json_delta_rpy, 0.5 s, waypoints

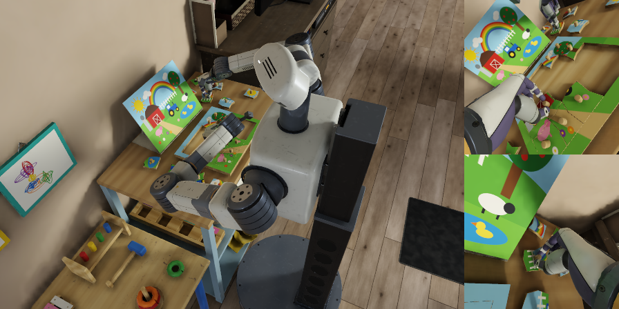R 598 -479 28, 3 -2 -100, 94 -33 4, 1, tips 15 35 125, 16 58 126, 6 44 74, -10 40 65, -22 39 59. L 400 -202 36, 4 -2 -100, -91 41 -4, 7, tips 15 -30 124, 16 -61 125, 6 -45 63, -10 -42 56, -22 -42 51. Base. Camera -130 685 1108, 31 -59 -74, -91 -42 -5

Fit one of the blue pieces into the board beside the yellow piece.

{"right": {"position": {"x": -57.3, "y": 28.5, "z": 50.0}, "rotation": {"roll": -0.2, "pitch": -0.1, "yaw": 24.3}, "grip": 0.00, "thumb": {"thumb_x": 1.1, "thumb_y": 13.3, "thumb_z": -4.2}, "index": {"index_x": 2.4, "index_y": -13.4, "index_z": -4.2}, "middle": {"middle_x": 0.3, "middle_y": 0.1, "middle_z": -6.0}, "ring": {"ring_x": 0.0, "ring_y": 0.0, "ring_z": -4.6}, "little": {"little_x": 1.1, "little_y": 1.0, "little_z": -4.3}}, "left": {"position": {"x": 37.6, "y": 61.5, "z": 30.0}, "rotation": {"roll": -0.2, "pitch": 0.1, "yaw": 21.1}, "grip": 0.09, "thumb": {"thumb_x": 0.1, "thumb_y": 0.8, "thumb_z": 0.0}, "index": {"index_x": -0.9, "index_y": -2.7, "index_z": -0.1}, "middle": {"middle_x": 0.0, "middle_y": 1.1, "middle_z": 8.8}, "ring": {"ring_x": 0.1, "ring_y": 1.9, "ring_z": 8.8}, "little": {"little_x": 0.8, "little_y": 2.1, "little_z": 6.3}}, "base": {"forward": 0.0, "left": 0.1, "turn_left": 0.0}}
